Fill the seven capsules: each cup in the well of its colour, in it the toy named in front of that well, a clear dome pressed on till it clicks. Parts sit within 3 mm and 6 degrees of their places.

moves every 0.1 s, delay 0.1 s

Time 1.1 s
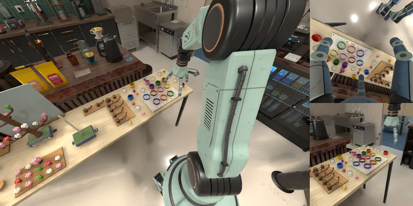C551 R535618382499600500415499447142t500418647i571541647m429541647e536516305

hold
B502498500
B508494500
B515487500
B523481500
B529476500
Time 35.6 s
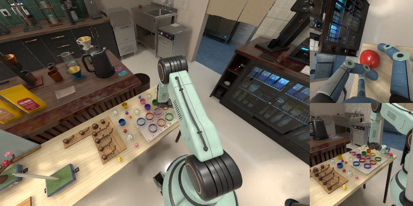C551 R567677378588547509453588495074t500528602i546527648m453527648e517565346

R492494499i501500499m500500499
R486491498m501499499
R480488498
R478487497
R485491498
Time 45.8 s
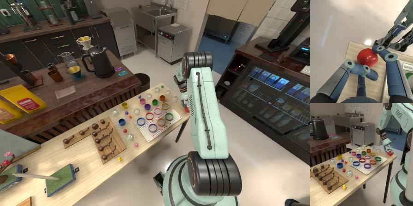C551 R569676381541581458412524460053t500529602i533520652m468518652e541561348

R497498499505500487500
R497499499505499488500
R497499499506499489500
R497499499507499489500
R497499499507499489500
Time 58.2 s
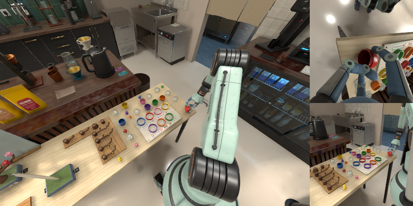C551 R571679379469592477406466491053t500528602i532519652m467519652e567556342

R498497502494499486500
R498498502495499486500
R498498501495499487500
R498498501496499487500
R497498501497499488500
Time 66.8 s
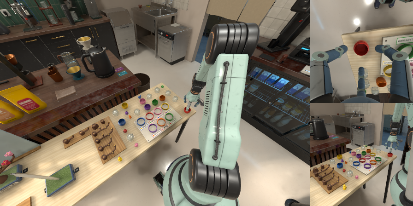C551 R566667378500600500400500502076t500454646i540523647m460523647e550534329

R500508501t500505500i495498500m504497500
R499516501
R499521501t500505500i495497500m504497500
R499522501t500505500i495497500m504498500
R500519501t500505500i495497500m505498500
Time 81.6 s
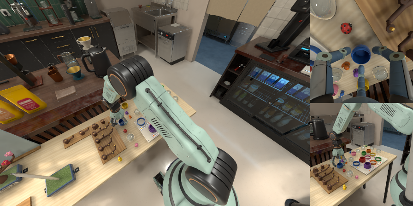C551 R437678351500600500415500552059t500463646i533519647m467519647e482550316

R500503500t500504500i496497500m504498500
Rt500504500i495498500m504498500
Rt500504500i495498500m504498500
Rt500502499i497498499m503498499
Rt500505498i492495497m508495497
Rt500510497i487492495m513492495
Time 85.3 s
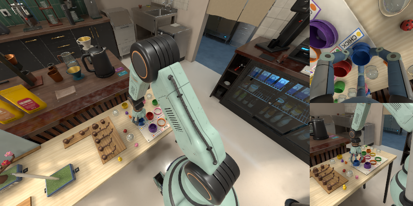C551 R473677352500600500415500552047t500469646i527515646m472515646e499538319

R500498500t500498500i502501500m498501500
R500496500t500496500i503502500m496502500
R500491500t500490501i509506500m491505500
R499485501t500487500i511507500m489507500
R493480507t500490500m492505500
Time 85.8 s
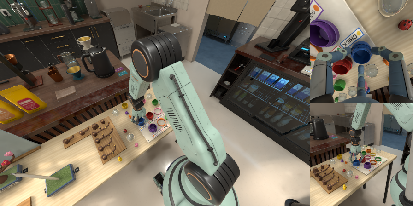C551 R473673352500600500415500552066t500458647i535520646m464520646e501535317

R485479516i505503500
R476483525t500499500m499501500
R468489532
R464495536
R464498537
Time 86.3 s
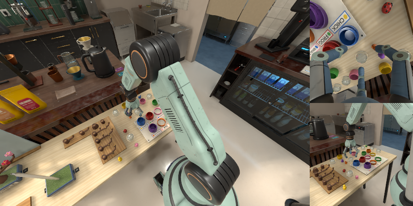C551 R461665364500600500415501552076t500454646i540523646m460523646e499537318

R464500537
R464500537
R466502535
R469503532
R475504525
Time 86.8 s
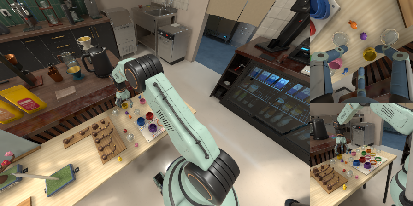C551 R441665385501600499415501552076t500454646i540523646m460523646e489559328

R482505519
R490504510
hold
hold
hold
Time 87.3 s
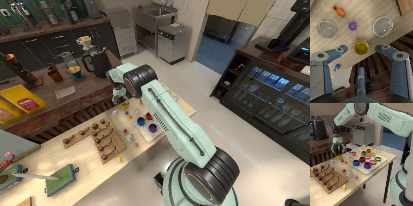C551 R436667390500600499414500552076t500454646i540523646m460523646e486567331

R500508501t500505500i496498500m504498500
R500516500
R500521500t500505500i496498500m504498500
R500521499t500505500i496498500m504498500
R500518500t500505500i496498500m504498500
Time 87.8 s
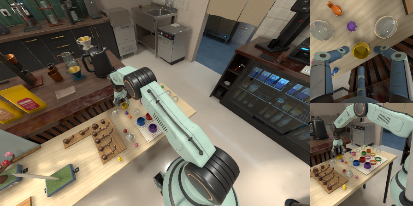C551 R436674390500600500414500552067t500459646i536521646m464521646e486570331

R500513500t500505500i496498500m504497500
R500509500t500505500i496498500m504497500
R500506500t500505500i496498500m504497500
Rt500504500i496498500m504498500
Rt500504500i496497500m504498500
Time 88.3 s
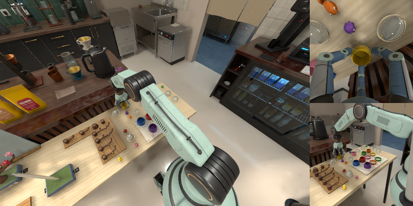C551 R436679390500600500415500552053t500467646i531518646m469517647e485574332

Rt500504500i499499500m504498500
Rt500503499i496497499m505497499
Rt500507498i490494497m510494497
Rt500510496i485492494m514492494
R500499500i486492495m513492495
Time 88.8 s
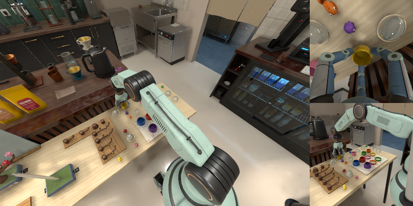C551 R436679390500600500415500552049t500469646i529516646m472516647e485574332

R500492500i487493495
R501483500500501500500t500510497
R506473500500503500500
R513468500500505500500i487494496
R525467500500506500500
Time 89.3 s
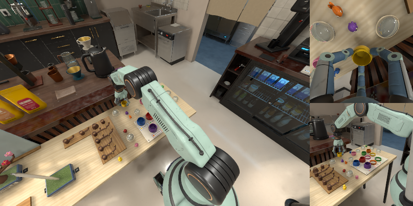C551 R438671390500600500416500554047t500469646i528516646m472516646e486569331

R537472499500506500500
R547479499500507500500
R551487498500507499500
R553494499499507499500
R553498499499507499500
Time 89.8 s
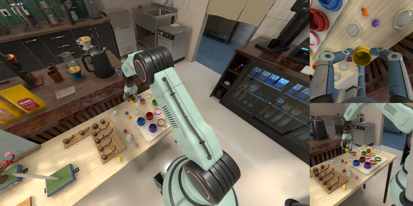C551 R460659389500600501424499564047t500469646i528516646m472516646e498549329

R553500499500507500500
R553500499500507500500
R553500498499507499500
R553500499500507499500
R553500499500507499500
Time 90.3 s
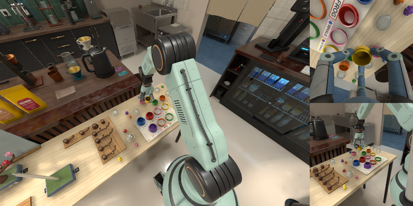C551 R489659388500600500433500574047t500469646i528516646m472516646e512539328

R553501499500507499500
R550502499500506500500
R545504499500506500500
R537507499500505499500
R526508499499504499500
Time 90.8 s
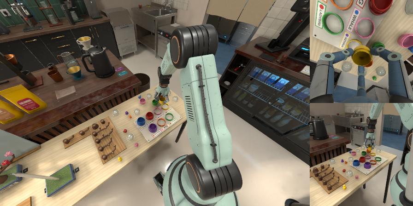C551 R516661388499600500442499582047t500469646i528516646m472516646e525535328

R513506500
R504502500
hold
hold
R500509500
R501518499
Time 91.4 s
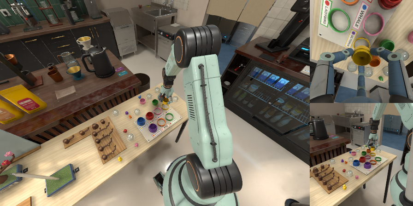C551 R521662388500600500444500583047t500469646i528516646m472516646e528535330

R501523499i488493496m512491495
R500524500
R500520500
R500515500
R500510500501500500500
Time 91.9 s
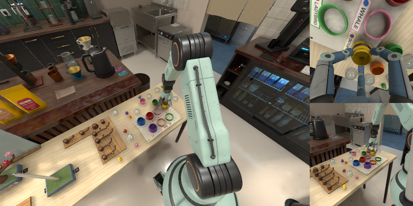C551 R521673387500600499445501583047t500469646i528516646m472515646e527542335

R500506500
R500503500
R500501500
hold
hold
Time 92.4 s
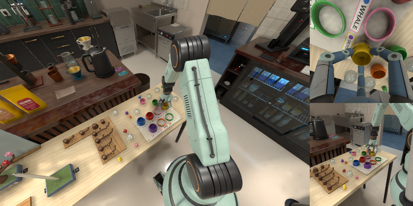C551 R521677388500600500445500583047t500469646i528516646m472515646e527544337

R500499500t500507498i491495497m509494497
Rt500503499i497498499m503498499
R500498500t500499500i501501500m499501500
R500497500t500497500i503502500m497502500
R500492500t500495500i504502500m496502500
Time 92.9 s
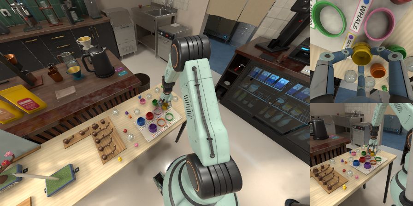C551 R521676387500600500445500583050t500468646i530517646m471516646e527543336

R500486501500502500500t500485500i512507500m489507500
R499481506500510500500t500488500i509505500
R497479513500519500500m493504500
R495484524500526500500i502501500
R493491532500530500500
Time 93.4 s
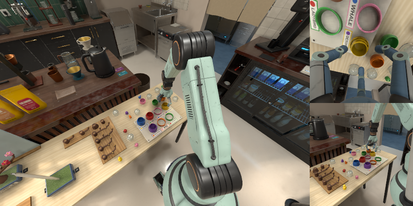C551 R520667392500600500462500592075t500454646i539522646m460522646e527540334

R491497536500531500500m500501500
R491500535500529500500
R493502530501525501500
R495503523501520501500
R498503512501512500500
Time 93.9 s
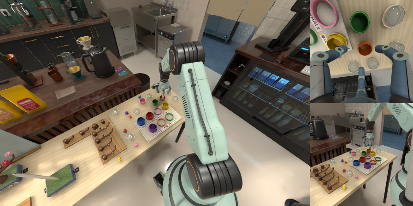C551 R516666409500600500513500599075t500454646i540523646m461523646e526550340

R499501504
hold
hold
R501508500t500505500i496498500m504497500
R501516500
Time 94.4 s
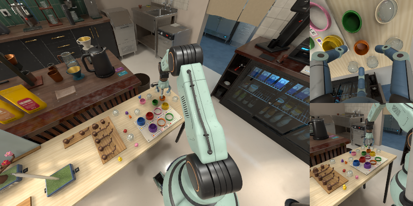C551 R516667411500600500520500598075t500454646i540523646m461523646e526552342

R500521500
R500522500t500504500i496498500m504498500
R500519500t500504500i496498500m504498500
R500513501t500504500m504498500
R500509500t500504500i496498500m504498500
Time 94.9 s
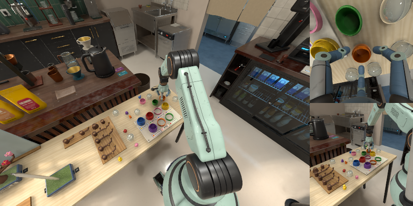C551 R516677411500600500520500598062t500461646i534520646m466519646e525558345

R500505500t500504500i496498500m504498500
Rt500504500m504498500
R500501500t500504500i496498500m504498500
Rt500504500i497498500m504498500
Rt500501500i497498500m501499500
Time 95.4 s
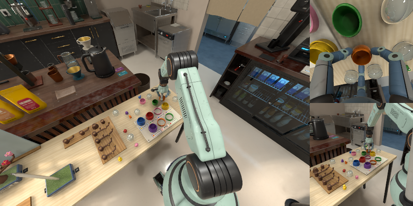C551 R516679411500600500520500598050t500467646i529517646m472517647e525560346

Rt500503499i496498499m504497499
Rt500507498i491495497m510494497
R500499499t500511496i487492495m514492494
R500492499t500510497m513492495
R500484499500501500500
R500475495500502500500i487493496
R499470489499502500500
R498469476499503500500
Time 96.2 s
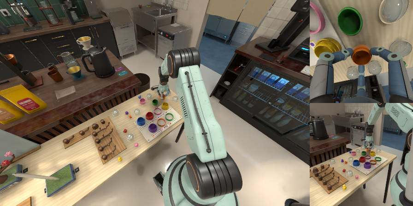C551 R516673410500600500521500598047t500469646i528516646m473516646e526555343

R497472463500504500500
R496480454500504500500
R496488450499503500500
R496495449499503500500
R496498449500504500500
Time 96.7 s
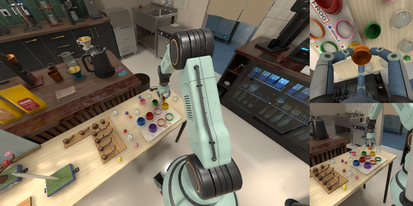C551 R514661390500600500527500596047t500469646i528516646m473515646e525536330

R496499448499504500500
R496500449499504500500
R496502452499503500500
R497503457499503500500
R497505465
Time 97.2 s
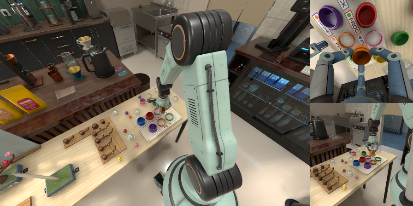C551 R512660363500600501534499594047t500469646i528516646m473515646e523525317

R498506474499502500500
R499504486
hold
hold
hold
